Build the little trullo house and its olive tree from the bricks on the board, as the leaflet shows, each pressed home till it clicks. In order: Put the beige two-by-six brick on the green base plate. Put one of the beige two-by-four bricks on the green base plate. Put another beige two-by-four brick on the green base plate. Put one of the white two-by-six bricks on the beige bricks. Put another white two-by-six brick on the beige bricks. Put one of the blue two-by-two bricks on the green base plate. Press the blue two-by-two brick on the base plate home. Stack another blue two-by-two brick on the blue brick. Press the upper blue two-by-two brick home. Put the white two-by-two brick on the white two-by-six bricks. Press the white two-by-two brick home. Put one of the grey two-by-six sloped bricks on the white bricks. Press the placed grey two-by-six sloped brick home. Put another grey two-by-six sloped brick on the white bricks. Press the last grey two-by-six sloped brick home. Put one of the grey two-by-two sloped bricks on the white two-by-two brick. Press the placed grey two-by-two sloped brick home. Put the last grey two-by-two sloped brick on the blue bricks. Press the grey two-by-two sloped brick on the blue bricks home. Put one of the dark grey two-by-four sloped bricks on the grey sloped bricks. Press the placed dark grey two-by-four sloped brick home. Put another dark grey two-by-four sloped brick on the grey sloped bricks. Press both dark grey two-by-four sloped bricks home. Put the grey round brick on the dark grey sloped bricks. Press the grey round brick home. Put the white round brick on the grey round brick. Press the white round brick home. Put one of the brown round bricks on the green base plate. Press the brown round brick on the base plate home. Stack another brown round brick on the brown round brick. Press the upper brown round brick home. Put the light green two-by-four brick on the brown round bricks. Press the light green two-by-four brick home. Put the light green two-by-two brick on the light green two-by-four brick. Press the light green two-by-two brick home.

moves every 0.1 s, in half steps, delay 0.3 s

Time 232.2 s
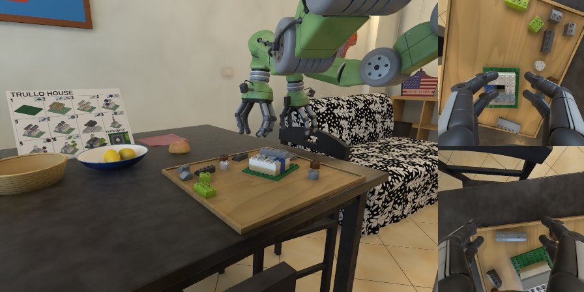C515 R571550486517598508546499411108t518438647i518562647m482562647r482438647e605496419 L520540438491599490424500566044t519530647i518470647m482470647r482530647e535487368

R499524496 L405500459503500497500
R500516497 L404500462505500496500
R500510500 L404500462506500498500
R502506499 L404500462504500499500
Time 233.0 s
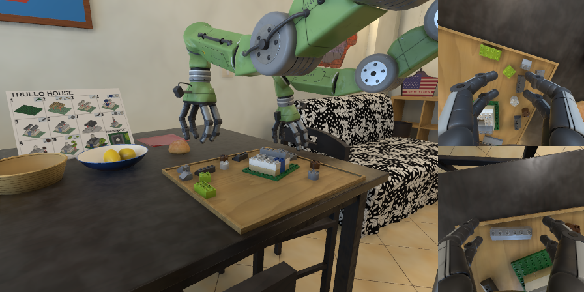C515 R566560484519598509545500411109t518437647i518562647m482562647r482438647e604498418 L479540422497600496425500566045t519530647i518470647m482469647r482530647e524487362

L442494454
L455494464502500499500
L471496477
L483496488
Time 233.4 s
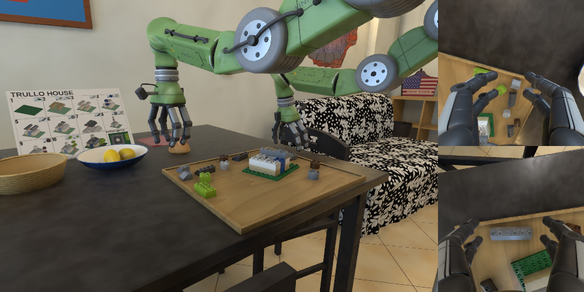C515 R566561484519598509545500411109t518437647i518562647m482562647r482438647e604499418 L463539412499600499425500566045t519530647i518470647m482469647r482530647e520487360

L492498494
hold
hold
hold
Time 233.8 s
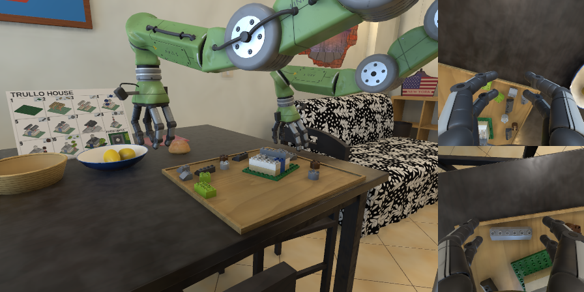C515 R566561484519598509545500411109t518437647i518562647m482562647r482438647e604498418 L456539407500600500425500566045t519530647i518470647m482469647r482530647e516486360

hold
L503498500
hold
L504498499
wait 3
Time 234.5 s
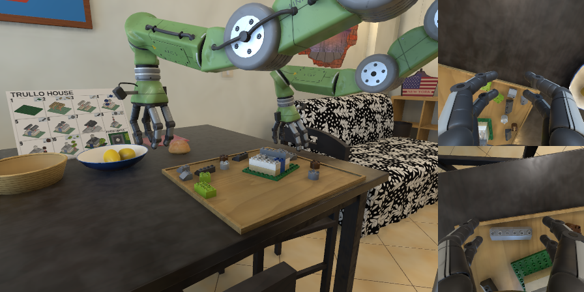C515 R566561484519598509545500411109t518437647i518562647m482562647r482438647e604498418 L455539407500600500425500566045t519530647i518470647m482469647r482530647e516486360

R500506500
R500516500
R502524499
R502526499
R502524499
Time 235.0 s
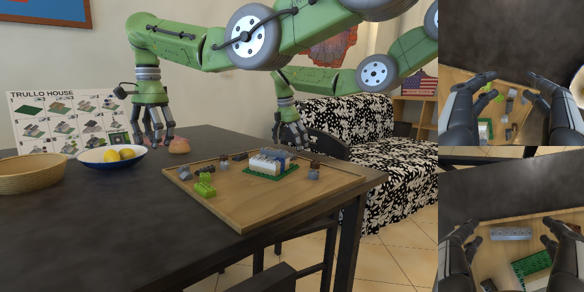C515 R566561484519598509545500411109t518437647i518562647m482562647r482438647e604499419 L456539407500600500425500566045t519530647i518470647m482469647r482530647e516486360

R502522499
R502516499
R502510499
R502504499
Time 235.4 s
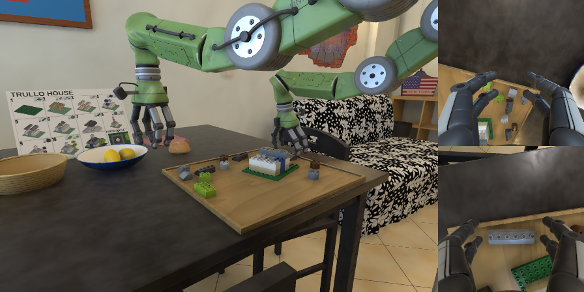C515 R566567484519598509545500411109t518437647i518562647m482562647r482438647e603500419 L456539407500600500425500566045t519530647i518470647m482469647r482530647e516486360

R502502499
hold
hold
Rm500492500r500508500
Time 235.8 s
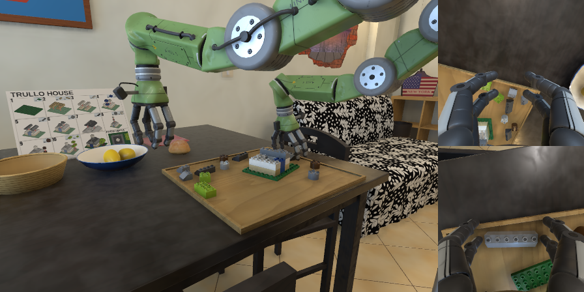C515 R566569484519598509545500411109t518437647i518562647m482562647r482438647e603501419 L456539407500600500425500566045t519530647i518470647m482469647r482530647e516486360

hold
Rm500492500r500508500
Rm500496500r500504500
Rm500497500r500503500
Rm500495500r500505500
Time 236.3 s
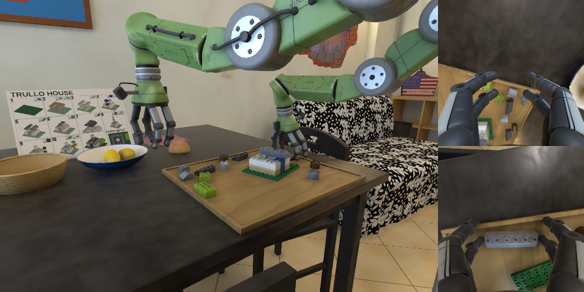C515 R566569484519598509545500411109t518437647i518562647m482557647r482443647e603501419 L456539407500600500425500566045t519530647i518470647m482469647r482530647e516486360

Rm500493499r500507499
Rm500492499r500508499
Rm500491499r500509499
Rm500490500r500510500
Rm500489501r500512501
hold
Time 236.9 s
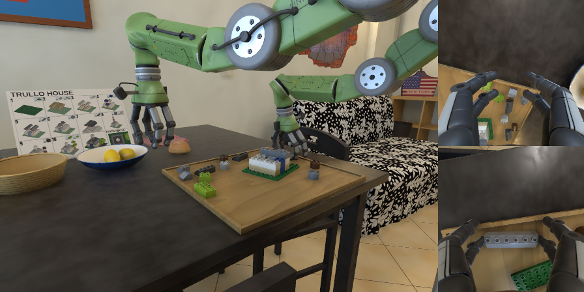C515 R566569484519598509545500411109t518437647i518562647m482554646r482446646e603501419 L456539407500600500425500566045t519530647i518470647m482469647r482530647e516486360

R502498499
R502488499
R500474497
R495454491500498500500
R488440479500496500500
R474434459500490500500
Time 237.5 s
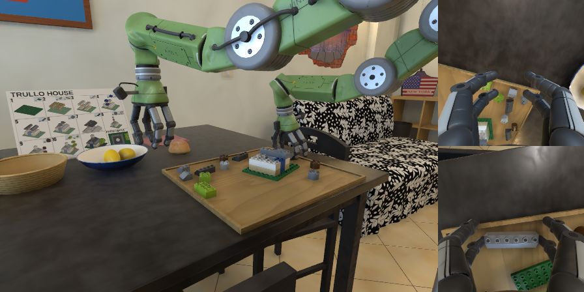C515 R566569484519598509545500411109t518438647i518562647m482554646r482447646e603500419 L456539407500600500425500566045t519530647i518470647m482469647r482530647e516486360

R462436438500484500500
R451446424499480498500
R444458416499478498500
R442470413499476498500
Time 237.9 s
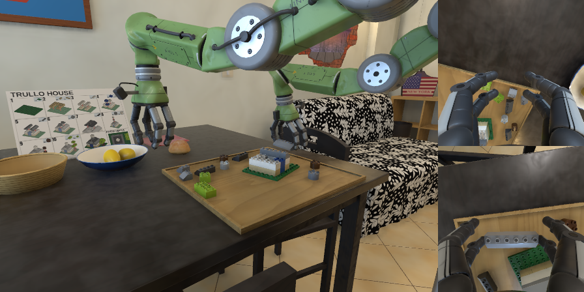C515 R563557480518598510548501412109t518437647i518562647m482554646r482447646e604498416 L456539407500600500425500566045t519530647i518470647m482469647r482530647e516486360

R442480413497476500500
R445492413497476500500
R448502418497478500500
R456512430498482501500
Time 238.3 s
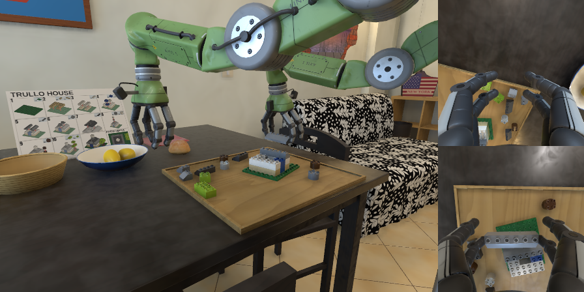C515 R552548463517598514561501421109t518437647i518562647m482554646r482447646e604496410 L455539407500600500425500566045t519530647i518470647m482469647r482530647e516486360

R466522445498486501500
R479528465498490501500
R490528482
R498522494 L503498500
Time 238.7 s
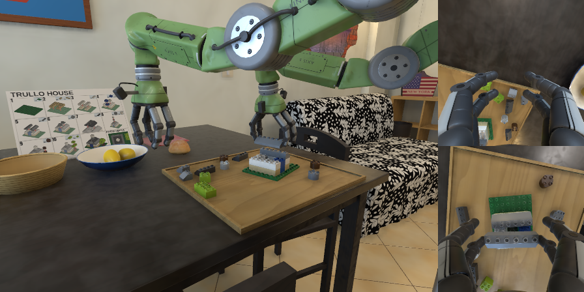C515 R540549445515598516574500432109t518437647i518562647m482554646r482447646e601496406 L455539407500600500425500566045t519530647i518470647m482469647r482530647e516486360

R502514499
R503510500
R503506500
R502504499
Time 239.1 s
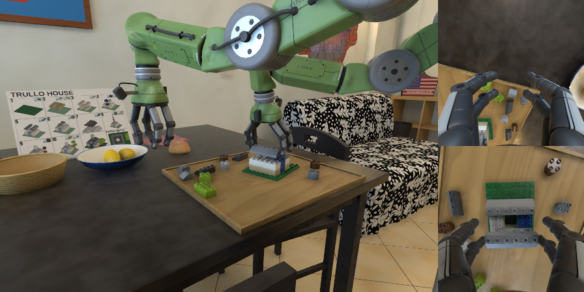C515 R537554442514598515576499435109t518437647i518562647m482554646r482447646e600498405 L455539407500600500425500566045t519530647i518470647m482469647r482530647e516486360

R502502499
hold
hold
hold
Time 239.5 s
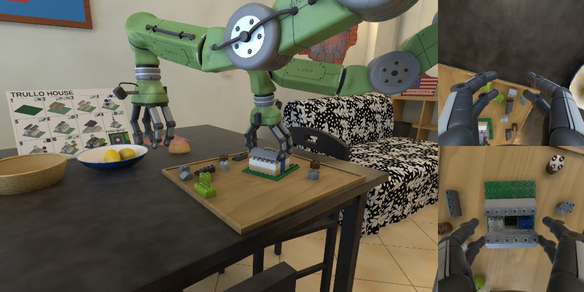C515 R537556442514598515576500435109t518437647i518562647m482554646r482447646e600499405 L455539407500600500425500566045t519530647i518470647m482469647r482530647e516486360

R503504500
R503508500
R501508502
R500504500
R502502499
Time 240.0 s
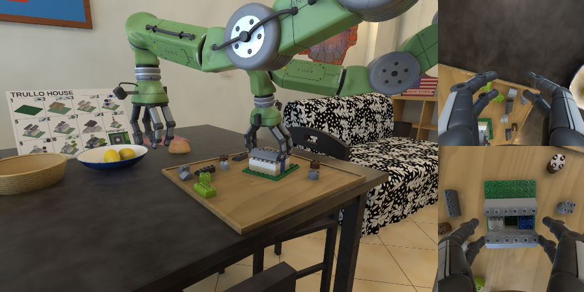C515 R537557442514598515576499435109t518437647i518562647m482554646r482447646e601499405 L455539407500600500425500566045t519530647i518470647m482469647r482530647e516486360

R503502500
R503504500
hold
hold
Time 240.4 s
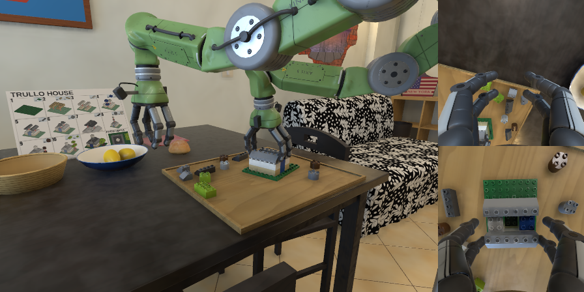C515 R537558442514598515576500435109t518437647i518562647m482554646r482447646e600499405 L455539407500600500425500566045t519530647i518470647m482469647r482530647e516486360

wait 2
Rm500509500r500491500
Rm500511500r500489500
Rm500513499r500487499
R502500499m500509499r500491499
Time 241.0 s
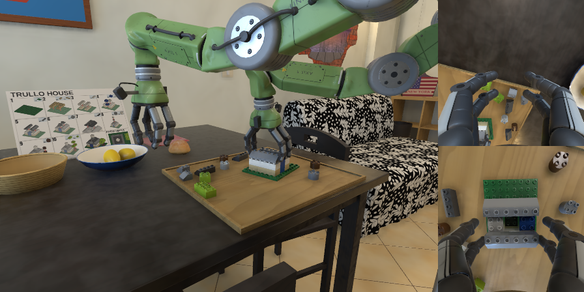C515 R537558442514598515576500435109t518437647i518562647m482554646r482447646e600499405 L456539407500600500425500566045t519530647i518470647m482469647r482530647e516486360

Rm500502500r500497500
Rm500498501r500501501
hold
hold
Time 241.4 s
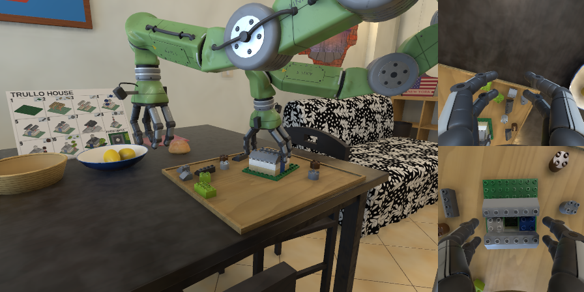C515 R537558442514598515576500435109t518437647i518562647m482567646r482434646e600499405 L455539407500600500425500566045t519530647i518470647m482469647r482530647e516486360

hold
R503496500
R503490500
R502486499
R502482499
R499476496
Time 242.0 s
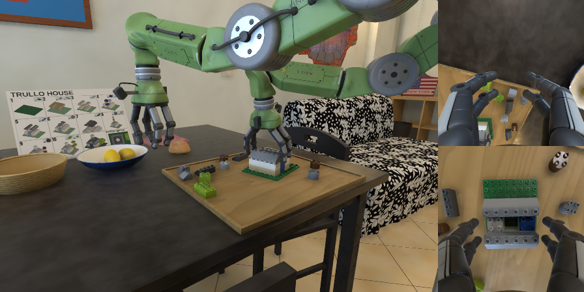C515 R537558442514598515576500435109t518437647i518562647m482565646r482436647e600499405 L455539407500600500425500566045t519530647i518470647m482469647r482530647e516486360

R496476493
R493488488
R489502483
R489506483
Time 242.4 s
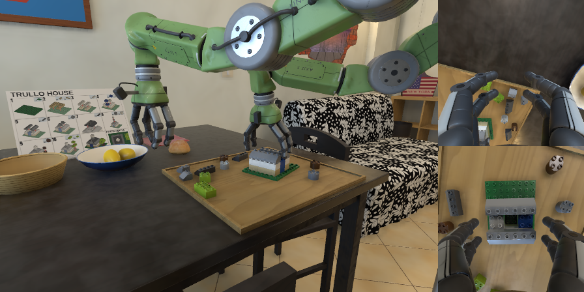C515 R537554442514598515576500435109t518437647i518562647m482565646r482436647e600498405 L455539407500600500425500566045t519530647i518470647m482469647r482530647e516486360

R493504488501500502500
hold
hold
hold
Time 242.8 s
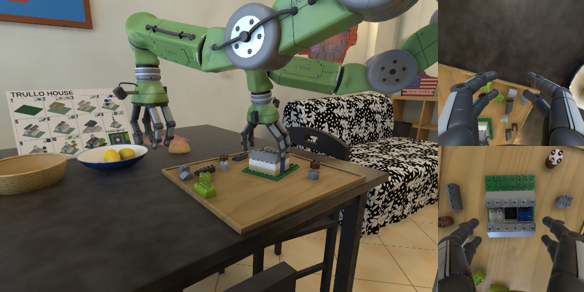C515 R534554439514598516576500435109t518437647i518562647m482565646r482436647e599498405 L455539407500600500425500566045t519530647i518470647m482469647r482530647e516486360

hold
Rt500507500i500491500m500491500r500509500
Rt500522502i500479502m500479503r500521503
Rt500523502i500479502m500479503r500521503
Rt500520500i500480500m500479501r500521501
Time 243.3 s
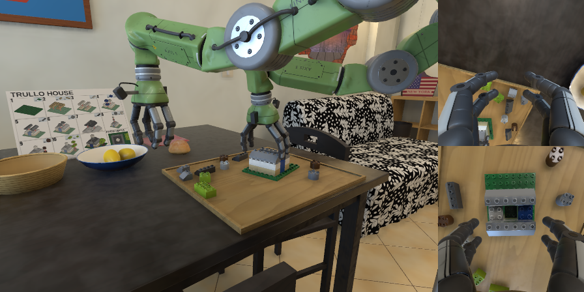C515 R534554439513598516576500435107t518438647i518561647m482563647r482437647e599498405 L455539407500600500425500566045t519530647i518470647m482469647r482530647e516486360

Rt500513498i500487499m500486499r500514499
Ri500491498m500490498r500509498
Rt500503499m500494498r500505498
Rr500503499
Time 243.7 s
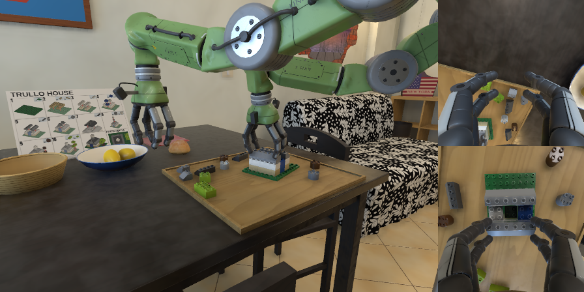C515 R534554439513598516576500435057t518464648i518537648m482539648r482462648e599498405 L455539407500600500425500566045t519530647i518470647m482469647r482530647e516486360

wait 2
R502502499
R502506499
R502510499
R502512499
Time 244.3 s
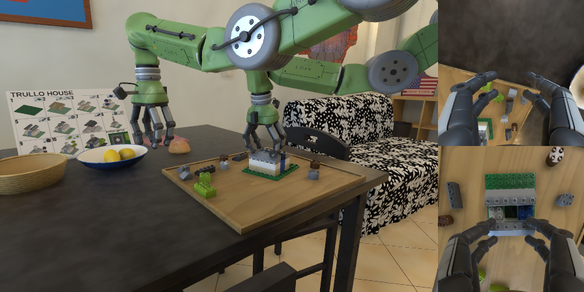C515 R534554439513598516576500435050t518467647i518533647m482533646r482467647e599498405 L455539407500600500425500566045t519530647i518470647m482469647r482530647e516486360

R503518500
R503530500t500500499
R504540499m500498501r500499500
R507546499i500496501m500496501r500497501
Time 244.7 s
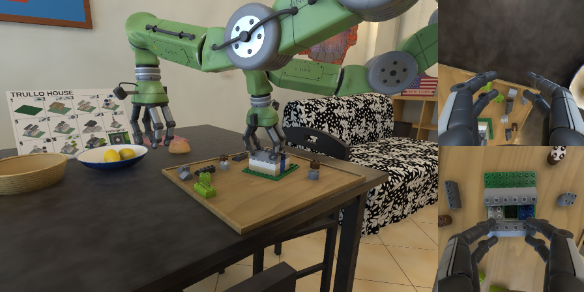C515 R534556439513598516576501435050t519467647i518533646m482533646r482468647e599499405 L456539407500600500425500566045t519530647i518470647m482469647r482530647e516486360

R507546499494502502500t499497500i500493502m500494502r500495502
R507544499491502505500t498496501i500492503m500493503r500494503
R507542499492502506500t497496502i500492503m500491503
R507542499495502507500
